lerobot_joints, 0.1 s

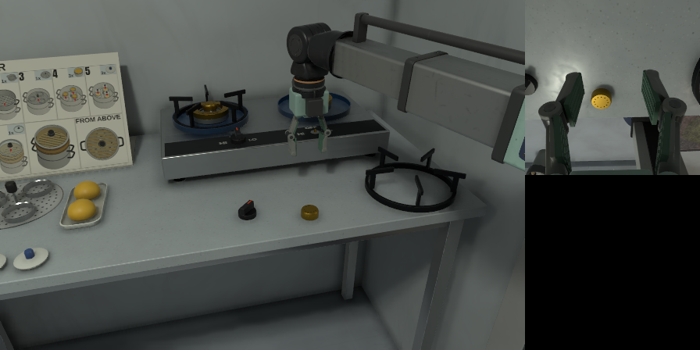R joints -21 92 141 141 0 -93 21, 740 267 112, 0 0 -100, 1 -100 0, 56. Torso joints 639. Camera -70 530 531, 85 -17 -50, -21 -98 -3
{"j1.pos": -21.2, "j2.pos": 92.4, "j3.pos": 140.6, "j4.pos": 140.6, "j5.pos": -0.1, "j6.pos": -92.7, "j7.pos": 20.8, "grip.pos": 58, "t1.pos": 638.5}

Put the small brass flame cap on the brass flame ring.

{"j1.pos": -24.3, "j2.pos": 90.4, "j3.pos": 113.7, "j4.pos": 113.7, "j5.pos": 0.0, "j6.pos": -90.7, "j7.pos": 24.3, "grip.pos": 58, "t1.pos": 638.5}
